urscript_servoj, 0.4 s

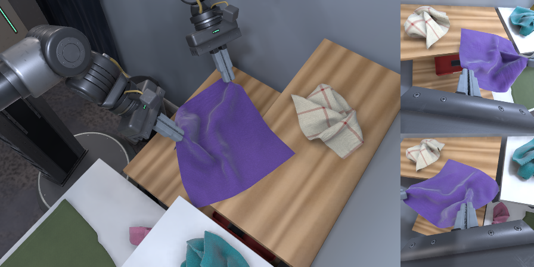R joints 114 7 -99 90 -71 -16 -19, 653 -8 1226, 65 14 -75, 21 -98 0, 2. L joints 123 33 -122 96 -37 3 -55, 689 180 1226, 57 -37 -73, -55 -84 0, 2. Torso joints 824. Base. Camera 857 -269 1842, -23 41 -88, 90 44 -3
servoj([1.9880, 0.1222, -1.7199, 1.5772, -1.2383, -0.2785, -0.3263]) # right
rq_move(249) # right
servoj([2.1387, 0.5836, -2.1239, 1.6692, -0.6376, 0.0509, -0.9671]) # left
rq_move(250) # left
set_torso([0.824])
set_base([0.000, 0.000, 0.0000])

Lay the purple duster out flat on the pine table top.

servoj([2.0761, 0.1118, -1.7701, 1.7572, -1.2278, -0.2239, -0.1483]) # right
rq_move(248) # right
servoj([2.2058, 0.6769, -2.1378, 1.8187, -0.6845, 0.0712, -0.9729]) # left
rq_move(248) # left
set_base([0.000, 0.000, 0.0001])
